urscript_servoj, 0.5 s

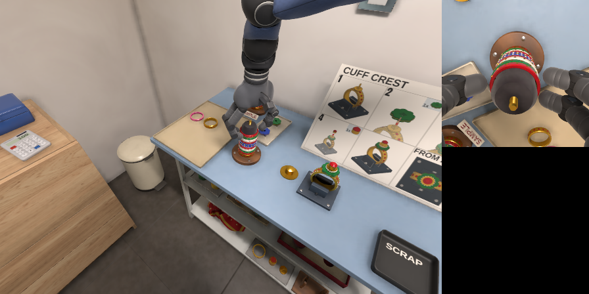R joints 123 14 -110 115 -66 21 66, 630 71 117, 5 0 -100, -57 82 -3, 61, tips 0 -44 170, 15 40 168, -15 39 170. Torso joints 513. Camera 134 20 532, 68 20 -71, 28 -96 0
servoj([2.1522, 0.2398, -1.9214, 2.0089, -1.1594, 0.3680, 1.1433])
rq_move(153)
set_thumb([0.000, -0.044, 0.170])
set_index([0.015, 0.040, 0.168])
set_middle([-0.015, 0.039, 0.170])
set_torso([0.513])

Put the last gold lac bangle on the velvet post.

servoj([2.2080, 0.2373, -1.8849, 1.9620, -1.1939, 0.4590, 1.0776])
rq_move(161)
set_thumb([0.000, -0.041, 0.166])
set_index([0.015, 0.039, 0.166])
set_middle([-0.015, 0.038, 0.167])
